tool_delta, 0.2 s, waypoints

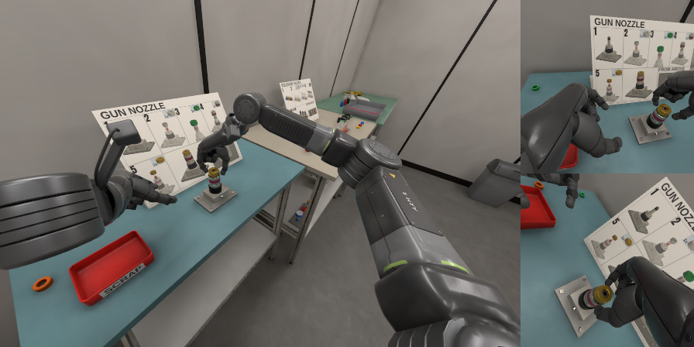R -117 320 438, 1 100 0, -99 1 13, 23, tips 15 21 125, 16 75 125, 7 43 71, -10 41 61, -21 38 56. L -199 279 285, 37 74 56, 83 0 -55, 35, tips 15 -12 124, 15 -81 125, 6 -44 74, -10 -41 66, -22 -39 59. Base. Camera 436, 5 59 80, 100 -8 0

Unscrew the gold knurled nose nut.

R501501500499501553499t500500500i499499500m499500502r500500502l500500501 L499499500500500500500t500500500i500500500m500500499r500500500l500500500 B500500500
